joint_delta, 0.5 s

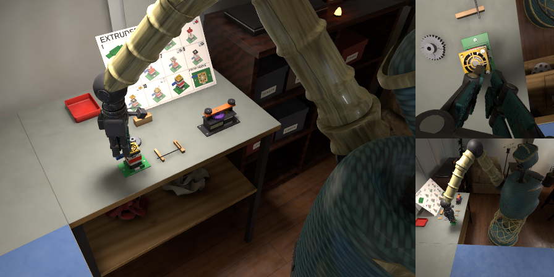R joints 145 3 -1 107 -4 -37 -17, 728 -255 102, 2 -2 -100, -30 95 -2, 14. Torso joints 557. Base. Camera 293 447 895, 17 -71 -68, -97 -26 2

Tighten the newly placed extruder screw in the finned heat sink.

R500624605517264466093499 B500500500
